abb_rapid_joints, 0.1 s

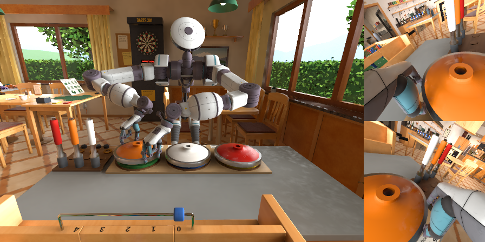R joints 101 72 -103 137 -148 96 -43, 525 -349 70, 11 6 -99, 47 -88 0, 32, tips 6 27 151, 20 104 155, 9 55 79. L joints 104 19 -95 97 51 -52 54, 705 -193 72, -9 -9 -99, -80 60 2, 29, tips 9 -30 151, 20 -102 155, 9 -56 79. Torso joints 406. Base. Camera 1501 -51 505, -96 1 -29, 1 100 1
T_ROB_R: MoveAbsJ [101.2,71.6,-102.5,137.3,-147.9,96.0,-42.8], vmax, fine, tool0;
T_ROB_R: g_MoveTo 32.3;
T_ROB_R: Set_thumb [6.3,26.7,151.0];
T_ROB_R: Set_index [20.0,103.6,154.5];
T_ROB_R: Set_middle [8.6,55.2,78.8];
T_ROB_L: MoveAbsJ [104.5,19.3,-94.8,96.5,50.7,-52.3,54.0], vmax, fine, tool0;
T_ROB_L: g_MoveTo 29.0;
T_ROB_L: Set_thumb [9.1,-29.6,151.3];
T_ROB_L: Set_index [20.1,-102.4,154.8];
T_ROB_L: Set_middle [8.5,-55.6,78.9];
Set_torso [406.2];
Set_base [0.0,0.0,0.0];

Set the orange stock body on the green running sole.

T_ROB_R: MoveAbsJ [101.5,70.8,-102.2,137.3,-149.2,95.0,-43.6], vmax, fine, tool0;
T_ROB_R: g_MoveTo 17.3;
T_ROB_R: Set_thumb [21.4,34.7,151.3];
T_ROB_R: Set_index [22.6,82.3,152.9];
T_ROB_R: Set_middle [8.6,55.2,78.7];
T_ROB_L: MoveAbsJ [104.1,18.9,-94.7,97.7,51.2,-50.9,53.1], vmax, fine, tool0;
T_ROB_L: g_MoveTo 14.3;
T_ROB_L: Set_thumb [22.1,-35.5,151.5];
T_ROB_L: Set_index [23.2,-80.2,152.6];
T_ROB_L: Set_middle [8.5,-54.8,79.5];
Set_base [-0.1,0.0,0.0];
